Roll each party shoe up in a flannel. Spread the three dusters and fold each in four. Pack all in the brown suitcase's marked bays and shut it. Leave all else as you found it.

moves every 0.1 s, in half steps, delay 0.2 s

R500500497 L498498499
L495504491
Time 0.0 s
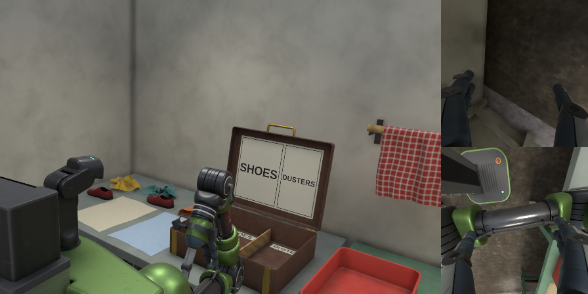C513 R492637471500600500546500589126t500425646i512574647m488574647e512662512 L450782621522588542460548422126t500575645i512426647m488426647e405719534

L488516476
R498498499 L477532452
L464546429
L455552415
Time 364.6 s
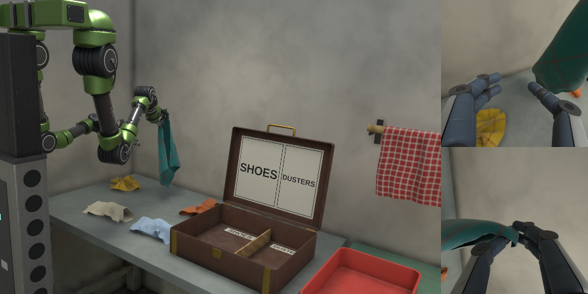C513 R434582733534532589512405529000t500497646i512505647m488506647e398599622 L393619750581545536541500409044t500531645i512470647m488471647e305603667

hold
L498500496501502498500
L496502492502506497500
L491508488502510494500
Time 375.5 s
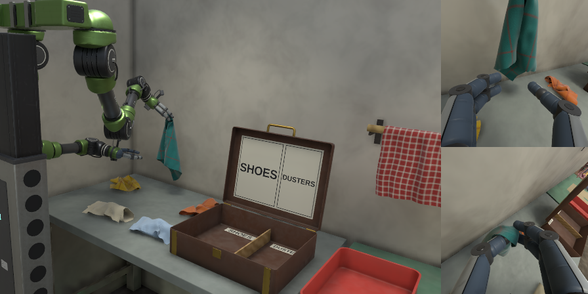C513 R438582744577563493521464409000t500497646i512506648m488505647e394581655 L400632731587522545546500411044t500531645i512470647m488471647e296603651

hold
L500498497
hold
hold
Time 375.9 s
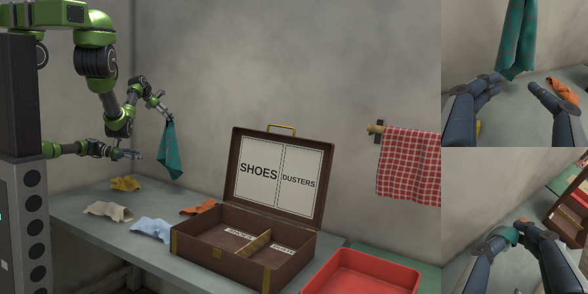C513 R438582744575566491517468407000t500497646i512506648m488505647e394580657 L400632731586521546547500412044t500531645i512470647m488471647e296603651

hold
hold
R501498496
hold
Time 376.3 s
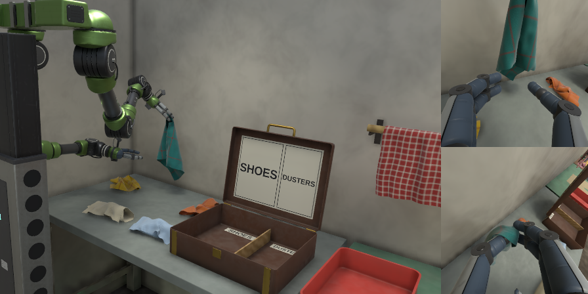C513 R438582744575566491517468407000t500497646i512506648m488505647e394580657 L400632731586521546547500412044t500531645i512470647m488471647e296603651

hold
hold
hold
hold
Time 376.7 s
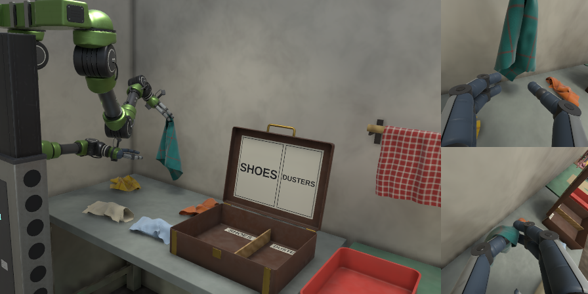C513 R438582744575566491517468407000t500497646i512506648m488505647e394580657 L400632731586521546547500412044t500531645i512470647m488471647e296603651

hold
hold
hold
hold
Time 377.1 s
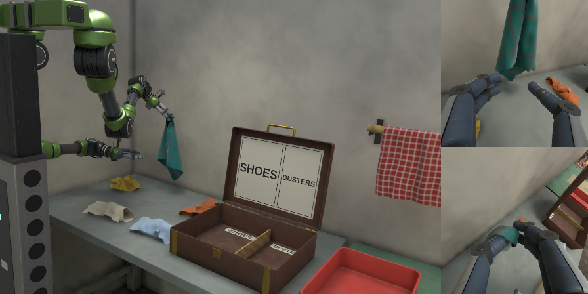C513 R438582744575566491517468407000t500497646i512506648m488505647e394580656 L400632731586521546547500412044t500531645i512470647m488471647e296603651

hold
hold
hold
hold
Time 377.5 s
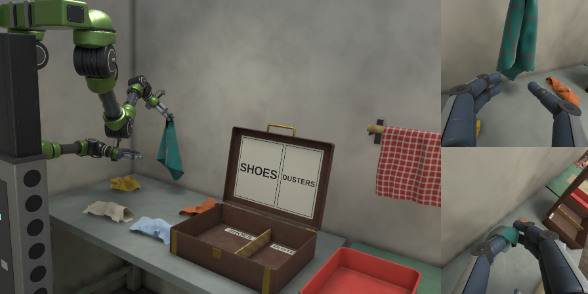C513 R438582744575566491517468407000t500497646i512506648m488505647e394580656 L400632731586521546547500412044t500531645i512470647m488471647e296603651

hold
hold
hold
hold
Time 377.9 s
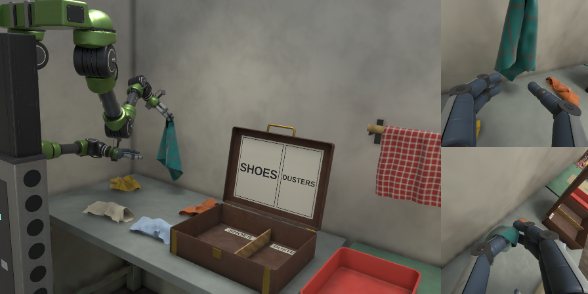C513 R438582744575566491517468407000t500497646i512506648m488505647e394580657 L400632731586521546547500412044t500531645i512470647m488471647e296603651

hold
hold
hold
hold
hold
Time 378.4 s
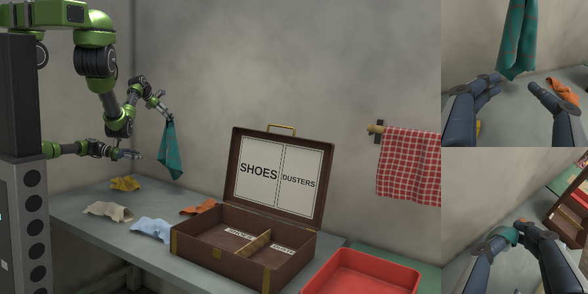C513 R438582744575566491517468407000t500497646i512506648m488505647e394580657 L400632731586521546547500412044t500531645i512470647m488471647e296603651

hold
hold
R498492496 L501498498501500498500
R498484493 L503496500504500495500
R496470492 L504492501507500488500
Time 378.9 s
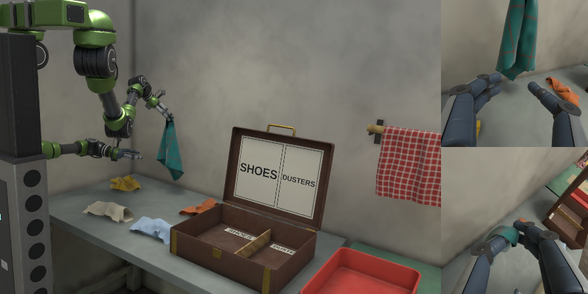C513 R438582744575566491517468407000t500497646i512506648m488505647e394580657 L400632731586521546547500412044t500531645i512470647m488471647e296603651

R496462492 L507488501509500485500
R493456492 L507488501509500482500
R493456492500502500500 L507488501509500482500
R495456491 L507488501510500480500
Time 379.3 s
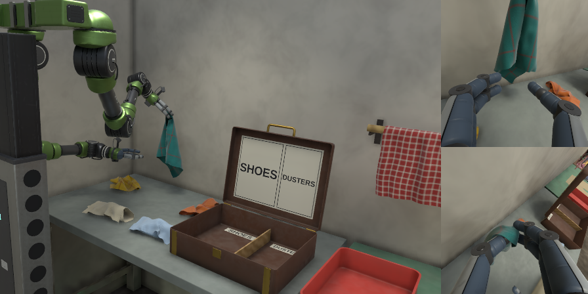C513 R438577743575566491517468407000t500497646i512506648m488505647e394579657 L401631731587514547547500412044t500531645i512470647m488471647e296603651

R495456491 L507488501512500481500
R495454491 L509488502512500481500
R495454491 L509488502510500480500
R495456491 L509488502509500482500
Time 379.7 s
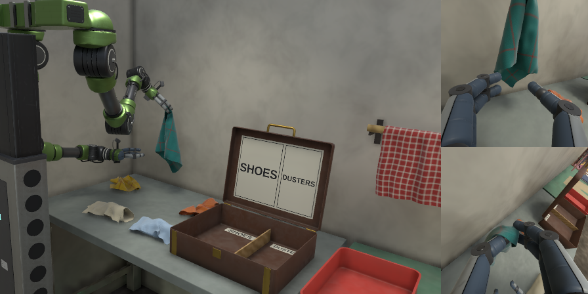C513 R437570742575566490516468407000t500497646i512506648m488505647e394577660 L402629732588501547547500412044t500531645i512470647m488471647e297604653

R495456491 L507488501509500482500
R495454491 L507488501511500483500
R495454491 L508488503512500481500
R495456491 L508488503510500480500
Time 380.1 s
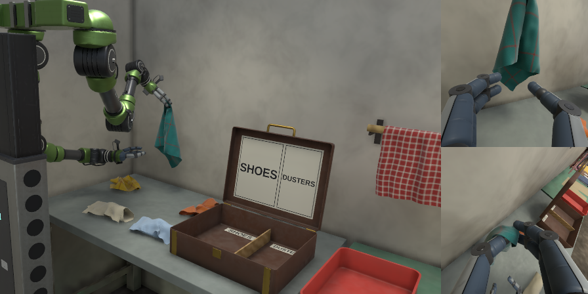C513 R436562741575566490516468407000t500497646i512506648m488505647e394574663 L404627733588488547547500412044t500531645i512470647m488471647e299604656

R495456491 L509488502510500480500
R495456491 L509488502509500482500
R495456491 L509488502511500483500
R495454491 L509488502511500483500
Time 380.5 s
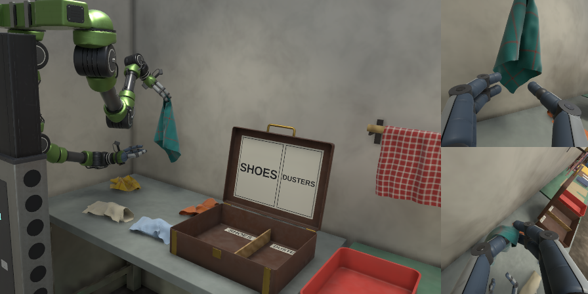C513 R435555740575566490516468407000t500497646i512506648m488505647e393571665 L405624734585475546547500412044t500531645i512470647m488471647e301604659

R495456491 L509488502512500481500
R496462492 L507490501508500483500
R498470493 L504492501507500488500
L501494498503500492500
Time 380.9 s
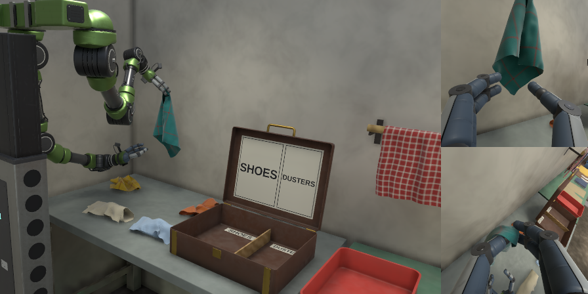C513 R434547739575566490516468407000t500497646i512506648m488505647e393568668 L406622734582463544547500412044t500531645i512470647m488471647e305604663

R498492496 L501496498
R498496496
hold
hold
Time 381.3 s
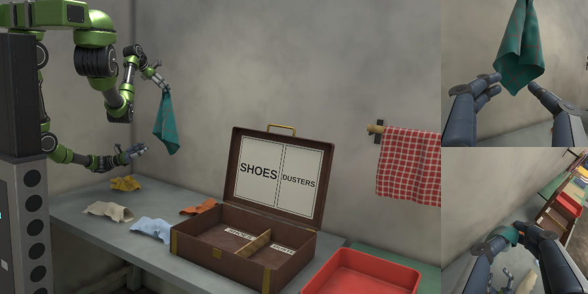C513 R433545739575566490516467407000t500497646i512506648m488505647e393566670 L407622735580459543547500412044t500531645i512470647m488471647e307603666

hold
R498498496500502500500 L501498496501498498500t500498500i500502500m500503500
R498498496500506500500 L502496494502496497500t500495500i500505500m500506500
R494498495500512500500 L505496494504494495500
R491498495500516500500 L506494492505492496500t500495500i500505500
R490498497500518500500 L508494493506490495500t500498499i500502499m500503499
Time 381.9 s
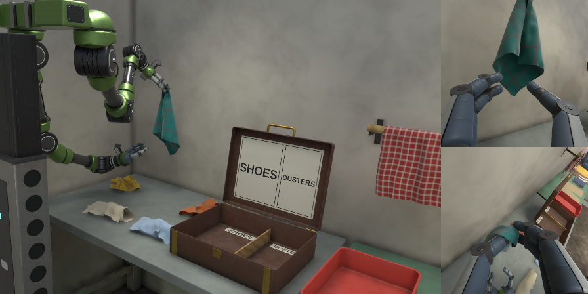C513 R433545739575565488514467407000t500497646i512506648m488505647e392566670 L407621734579457544548500412038t500528645i512473647m488474647e307603666

R490500497500518500500 L506492492505490494500t500494498i500505498m500506498
R490498497502518501500 L508494493505490494500t500498500i500502500m500502500
R490498497502518501500 L509492492505490494500t500495499i500504499m500504499
R490498497500518500500 L509492492506490492500t500492498i500506499m500505499
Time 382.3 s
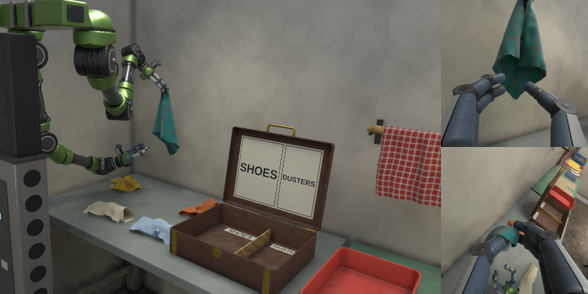C513 R431545739573565480504467406000t500497646i512506648m488505647e391563671 L408620734575454547553501415028t500523644i512477646m488479646e307603666

R490500497500518500500 L507492491505490494500t500502501i500499501m500497501
R490498497500518500500 L506494492505490494500m500496501
R491496495500518500500 L506492492506488495500t500506502
R491498495500518500500 L508494493508488493500
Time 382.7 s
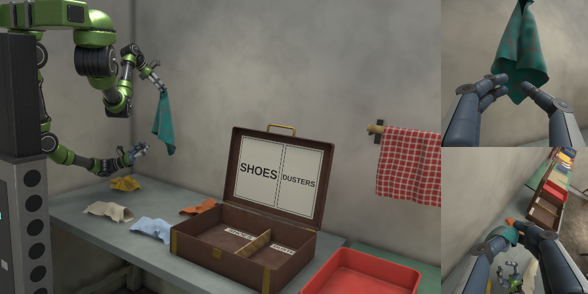C513 R429545739570566473494467406000t500497646i512506648m488505647e390561673 L409619733570449550558501419023t500520644i512480646m488481646e308603666

R491498495500518500500 L509492492506490492500i500499500
R490498497500518500500 L509492492505490494500
R490498497500518500500 L509492492505490494500
R490498497500518500500 L508492493505490494500
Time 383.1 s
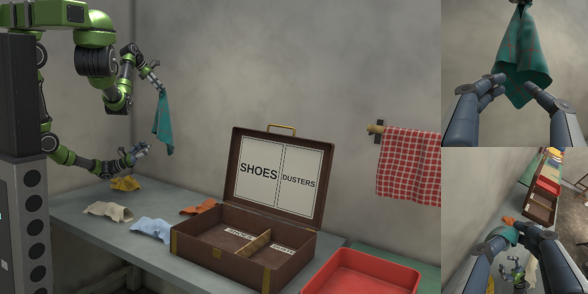C513 R428544738567566465484467407000t500497646i512506648m488505647e389558675 L411618732565445552564501423030t500524645i512477647m488477647e309603666

R490498497502518501500 L508492493506490492500
R490498497502518501500 L506492492506490492500
R491498495500518500500 L507492491506490495500
R491498495500518500500 L509494492505490494500
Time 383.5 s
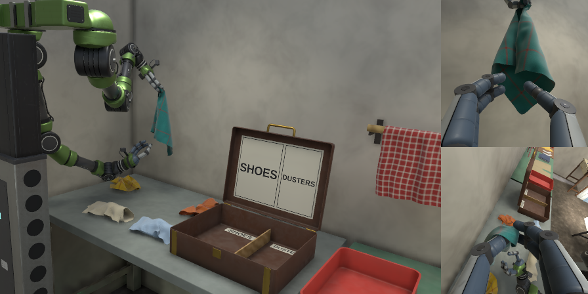C513 R426544738562566458474467409000t500497646i512506648m488505647e388555677 L412617731559440554568501427030t500524645i512477647m488477647e311603667

R491498495500518500500 L508492493505490494500
R491498495501516498500 L508494493505492494500
R494498495500512500500 L505496494504494495500
R495498496500508500500 L504496495502496497500
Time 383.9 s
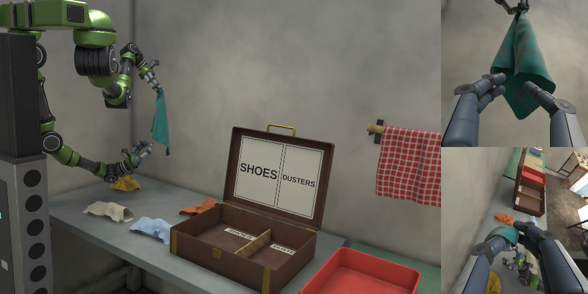C513 R424544738558566451464467413000t500497646i512506648m488505647e388551678 L413616731553436556573500431030t500524645i512477647m488477647e313603668

hold
hold
hold
hold
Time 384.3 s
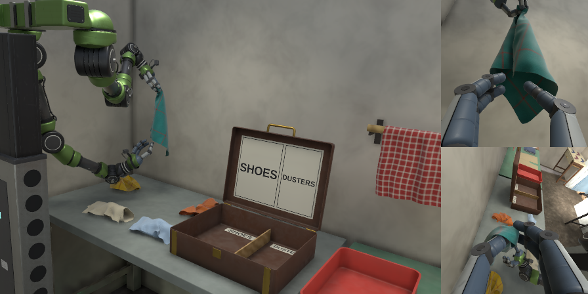C513 R423544738555566449460467415000t500497646i512506648m488505647e387550679 L413616730551435556574500433030t500524645i512477647m488477647e315602669

hold
hold
hold
hold
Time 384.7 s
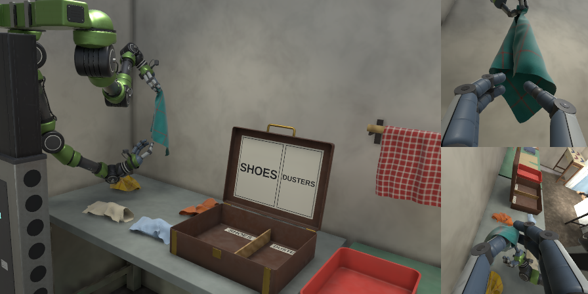C513 R423544738555566449460467415000t500497646i512506648m488505647e387550679 L413616730551435556574500433030t500524645i512477647m488477647e315602669

hold
hold
hold
hold
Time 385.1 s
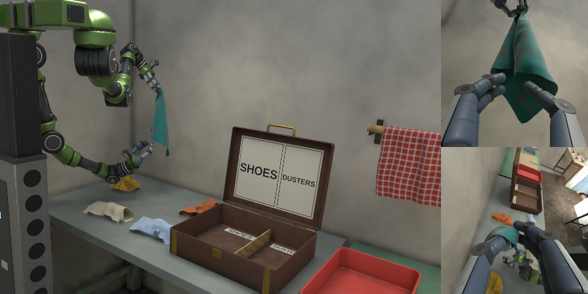C513 R423544738555566449460467415000t500497646i512506648m488505647e387550679 L413616730551435556574500433030t500524645i512477647m488477647e315602669

hold
hold
hold
hold
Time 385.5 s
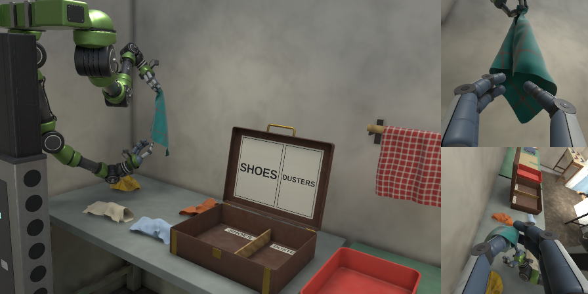C513 R423544738555566449460467415000t500497646i512506648m488505647e387550679 L413616730551435556574500433030t500524645i512477647m488477647e315602669

hold
hold
hold
hold
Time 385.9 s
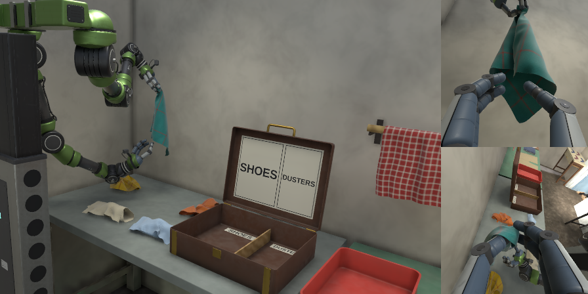C513 R423544738555566449460467415000t500497646i512506648m488505647e387550679 L413616730551435556574500433030t500524645i512477647m488477647e315602669

hold
hold
hold
hold
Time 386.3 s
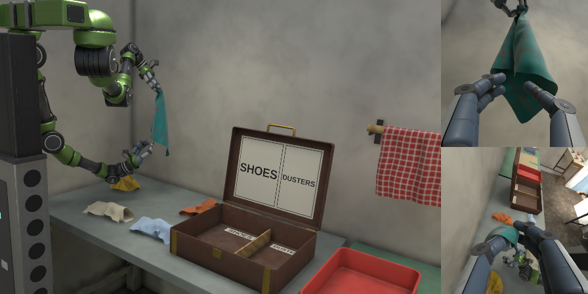C513 R423544738555566449460467415000t500497646i512506648m488505647e387550679 L413616730551435556574500433030t500524645i512477647m488477647e315602669

hold
L503494500
L505490504
L510482510
L513478515
L515474519
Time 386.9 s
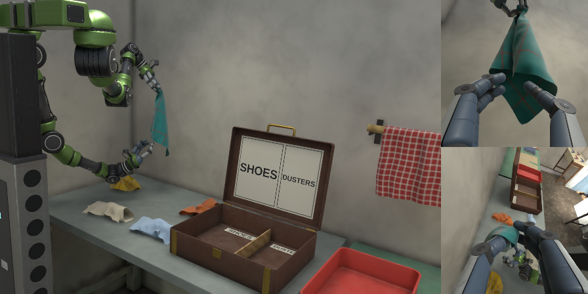C513 R423544738555566449460467415000t500497646i512506648m488505647e387550679 L414615731551435556574500433030t500524645i512477647m488477647e315602669

L515474519
L515474519
L515474517
L515474519
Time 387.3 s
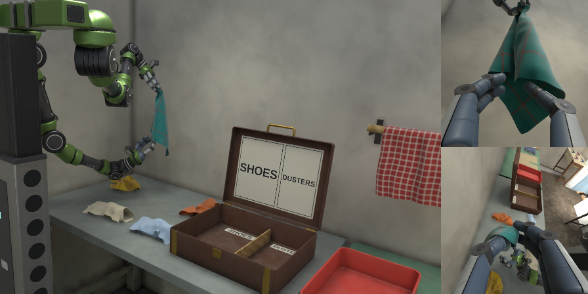C513 R423544738555566449460467415000t500497646i512506648m488505647e387550679 L416611734551435556574500433030t500524645i512477647m488477647e316602670

L514474518
L513478515
L510484510
L506490505
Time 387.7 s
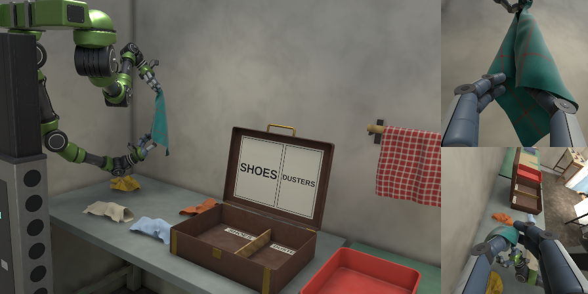C513 R423544738555566449460467415000t500497646i512506648m488505647e387550679 L419607738551435556574500433030t500524645i512477647m488477647e318602672

hold
hold
hold
hold
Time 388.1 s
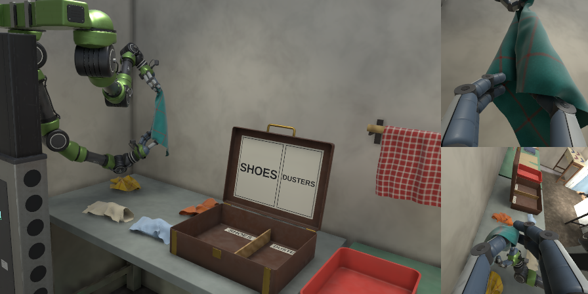C513 R423544738555566449460467415000t500497646i512506648m488505647e387550679 L420605740551435556574500433030t500524645i512477647m488477647e318601672

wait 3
Lt500495500i500505500m500505500
hold
Li500505500m500505500
Lt500495500i500506500m500505500
Lt500495500i500505500m500505500
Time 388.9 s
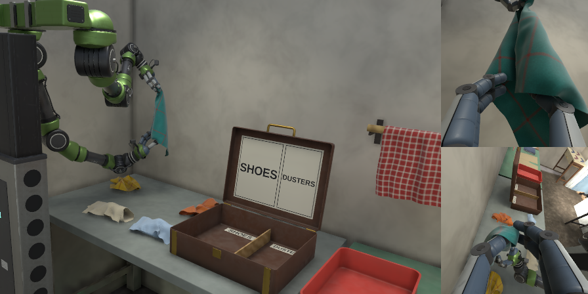C513 R423544738555566449460467415000t500497646i512506648m488505647e387550679 L420605740551435556574500433024t500521645i512480647m488480647e318601672

Li500505500m500505500
Lt500495500i500506500m500505500
Lt500495500i500506500m500505500
Lt500495500i500506500m500505500
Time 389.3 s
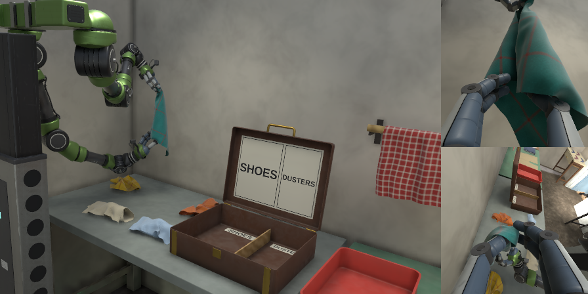C513 R423544738555566449460467415000t500497646i512506648m488505647e387550679 L420605740551435556574500433013t500516645i512485647m488486647e318601672

Lt500495500i500506500m500505500
Lt500495500i500506500m500505500
Lt500495500i500506500m500506500
Lt500495500i500506500m500506500
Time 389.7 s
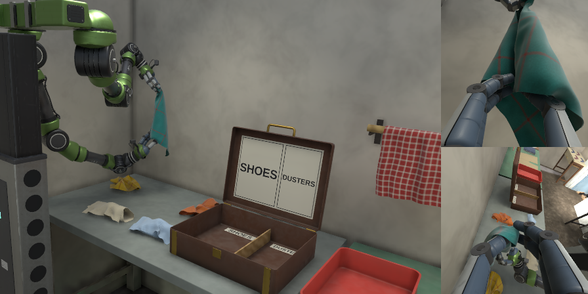C513 R423544738555566449460467415000t500497646i512506648m488505647e387550679 L420605740551435556574500433002t500510645i512492647m488491647e318601672

Lt500495500i500506499m500506500
Lt500497499i500504498m500504499
Lt500492496i500508496m500507497
Lt500487493i500513494m500511494
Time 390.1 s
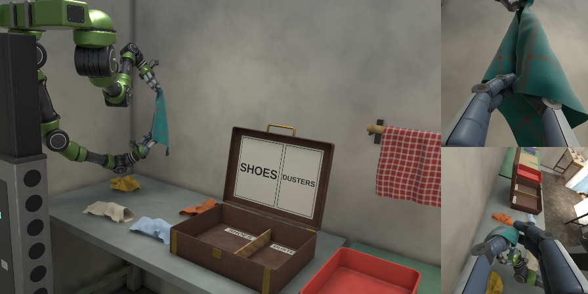C513 R423544738555566449460467415000t500497646i512506648m488505647e387550679 L420605740551435556574500433000t500508647i512495648m488495648e318601672

Lt500484492i500515493m500513493
Lm500512494
hold
hold
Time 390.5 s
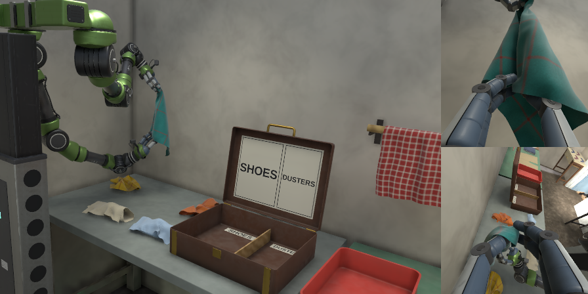C513 R423544738555566449460467415000t500497646i512506648m488505647e387550679 L420605740551435556574500433000t500507646i512496648m488497647e318601672

hold
hold
hold
hold
hold
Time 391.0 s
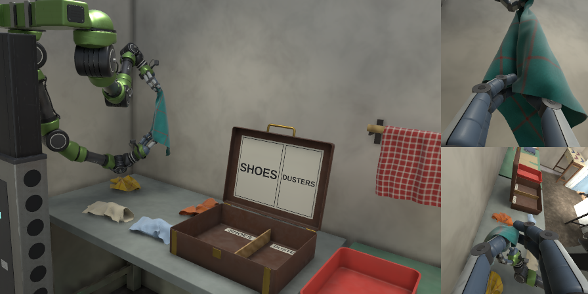C513 R423544738555566449460467415000t500497646i512506648m488505647e387550679 L420605740551435556574500433000t500507646i512496648m488497647e318601672

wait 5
R501498496
R505498494504496501500 L500496500501498506500
R511500493509494505500 L498496503501498508500
R515500491512492507500 L495494506503496512500
R517500491514492508500 L495494506502498514500
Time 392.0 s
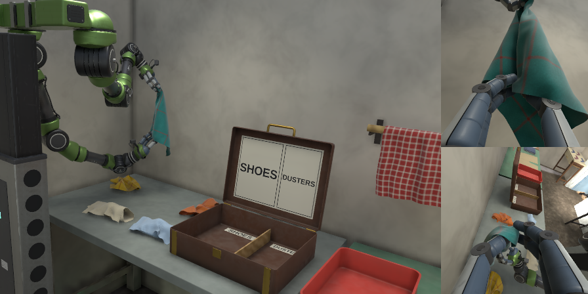C513 R423544738556566449460467414000t500497646i512506648m488505647e388550679 L420605740551435556574501433000t500507646i512496648m488497647e318601672

R517502491514490508500 L495492509503498515500
R520504490514490508500 L495492509503498515500
R520504490515488509500 L494492511503498515500
R520504490515488509500 L494490511504498518500
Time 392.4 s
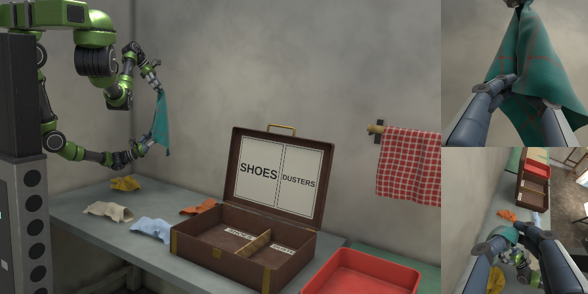C513 R426545737555572457466472410000t500497646i512506648m488505647e390554677 L420604741555439556575507434000t500507646i512496648m488497647e315602670

R521502489517488511500 L494488511504498518500
R523504490517488511500 L494488511504498521500
R524504488519488512500 L494488511505498519500
R523506490519486512500 L495488514507498521500
